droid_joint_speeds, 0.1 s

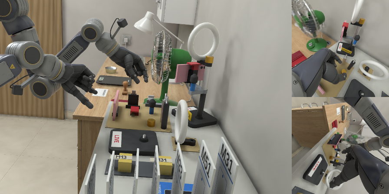R joints 34 47 -82 114 41 -54 -52, 449 61 149, 74 19 -64, -25 97 0, 72, tips 15 -12 123, 15 106 124, 6 44 74, -10 40 66, -21 39 60. L joints 11 26 -12 111 -12 -91 80, 561 241 172, 58 -35 -74, -40 -91 12, 22, tips 15 -21 124, 15 -72 125, 6 -44 74, -10 -40 66, -21 -39 60. Torso joints 581. Camera 733 -658 453, -15 92 -35, 98 20 9

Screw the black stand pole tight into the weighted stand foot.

[0.00, 0.00, 0.00, 0.00, 0.00, 0.00, 0.00, 0.25, 0.000, 0.000, 0.000, 0.000, 0.000, 0.000, 0.000, 0.000, 0.000, 0.000, 0.000, 0.000, 0.000, 0.000, 0.000, -0.08, 0.66, -0.07, -0.71, 0.06, -0.44, -0.34, 0.77, 0.000, 0.000, 0.000, 0.000, 0.000, 0.000, 0.000, 0.000, 0.000, 0.000, 0.000, 0.000, 0.000, 0.000, 0.000, 0.000]
